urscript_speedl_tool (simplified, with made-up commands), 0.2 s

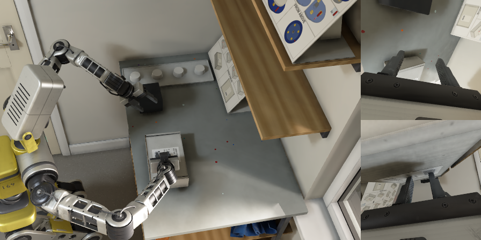R -12 1549 1017, -10 57 82, -99 3 -15, 34. L -81 1474 1227, 64 77 9, 76 -64 12, 70. Base. Camera 2433, 3 79 61, 100 -4 0

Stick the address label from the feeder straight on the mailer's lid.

right: speedl(in_tool([-0.106, 0.006, -0.135, 0.01, 0.02, 0.01]), a=5)
right: rq_move(93)
left: speedl(in_tool([0.000, 0.000, 0.003, 0.00, 0.00, 0.00]), a=5)
left: rq_move(93)
set_base([0.000, 0.000, 0.00])
